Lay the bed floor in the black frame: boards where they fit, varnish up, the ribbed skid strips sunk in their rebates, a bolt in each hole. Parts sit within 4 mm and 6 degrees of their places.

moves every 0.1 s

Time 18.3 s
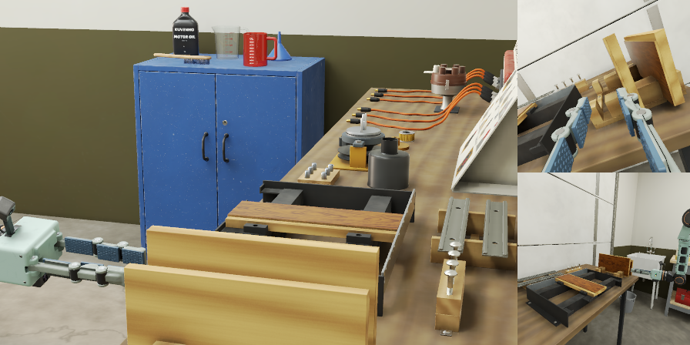C514 R455596514596505474474513404041e389507552

R491497467486500505500
R494498478491500503500
R497499490495501501500
R499500497
hold
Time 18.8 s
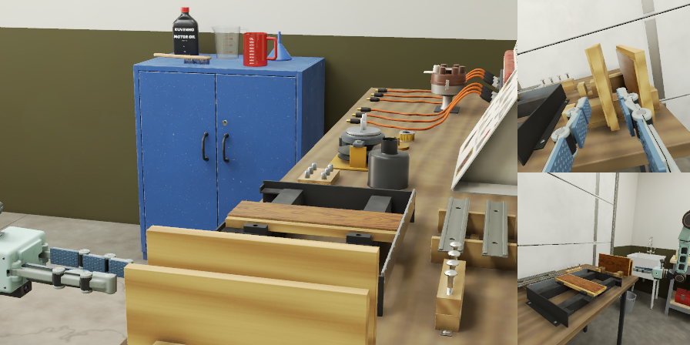C514 R453596506596505473473500404041e388508551

hold
R508500498
R516500496
R526500493
R535499490
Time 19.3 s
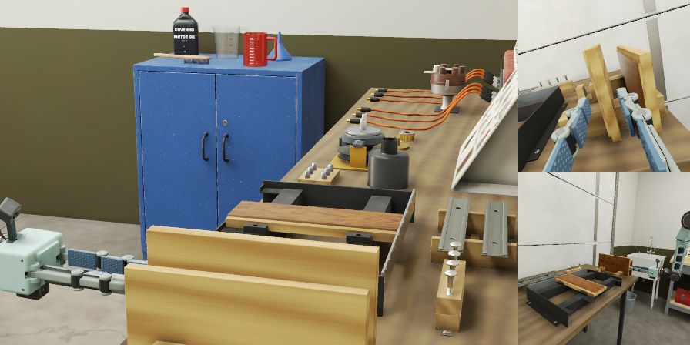C514 R461596503596505474474500404041e389509551

R542500488
R546501487
R545500488
R541500489
R534500490
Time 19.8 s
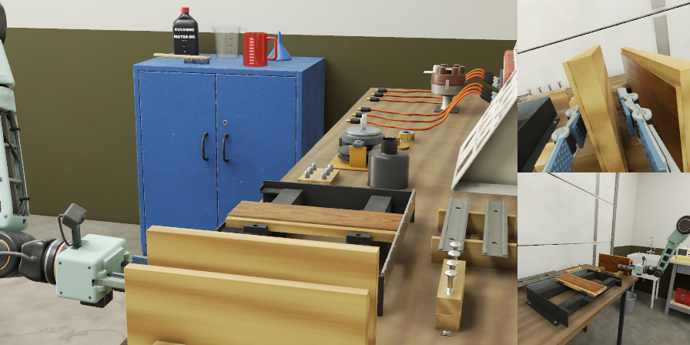C514 R485596497596505474474500404041e394515554

R528500492
R521500494
R516501495
R509500497
hold
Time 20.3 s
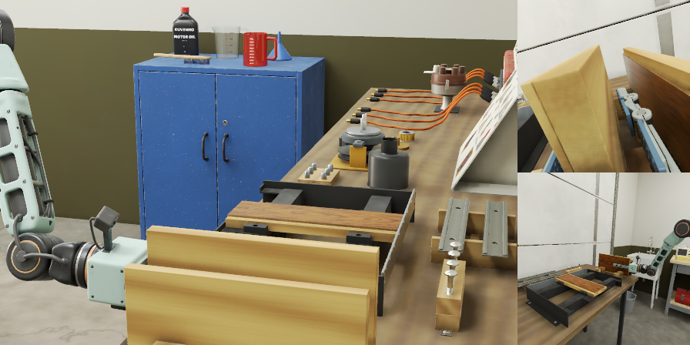C514 R494596495596505473473500404041e397520554

hold
R499501500500500500460
hold
hold
hold
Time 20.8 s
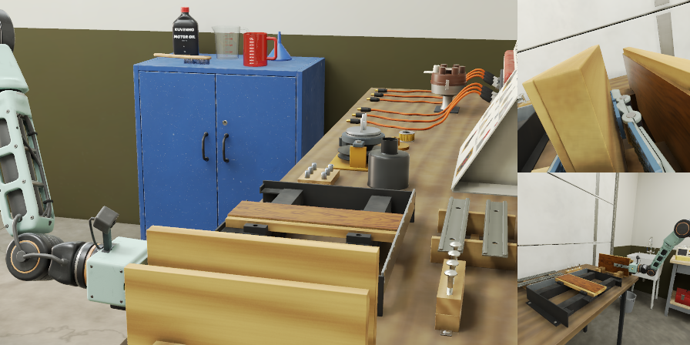C514 R494596495596505473473500404019e397520554

hold
hold
hold
hold
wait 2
R498493500
